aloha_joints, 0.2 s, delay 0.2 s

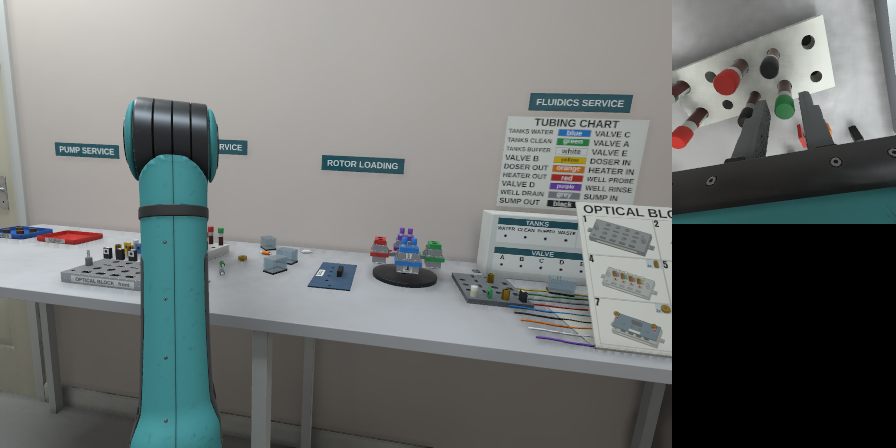R joints -15 10 87 0 83 -45, 740 179 88, 0 0 -100, -86 50 0, 30. Base. Camera -320 -126 312, 97 -15 -17, -14 -99 5
[-0.258, 0.178, 1.514, -0.001, 1.450, -0.785, 0.28, 0.000, 0.000, 0.000]

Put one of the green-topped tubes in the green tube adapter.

[-0.258, 0.178, 1.519, -0.001, 1.443, -0.785, 0.28, 0.000, 0.000, 0.000]
